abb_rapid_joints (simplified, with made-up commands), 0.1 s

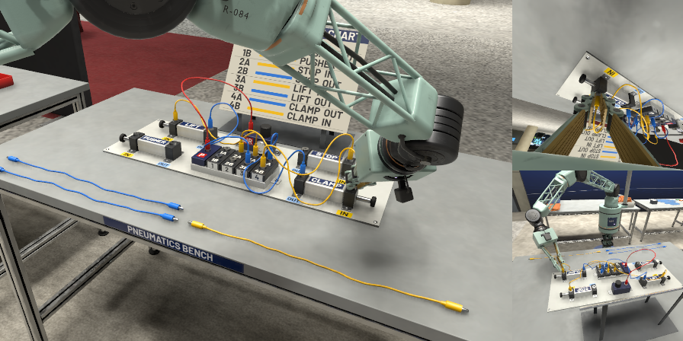R joints 45 69 54 56 57 -108, 975 -615 83, 63 36 -69, -50 86 0, 12. Torso joints 168. Camera 128 -725 567, 80 34 -49, 41 -91 3
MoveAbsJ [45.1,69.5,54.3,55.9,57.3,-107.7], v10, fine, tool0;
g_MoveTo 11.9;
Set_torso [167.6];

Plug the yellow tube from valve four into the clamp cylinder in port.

MoveAbsJ [45.0,70.0,54.1,55.6,56.9,-107.7], v50, fine, tool0;
g_MoveTo 0.2;
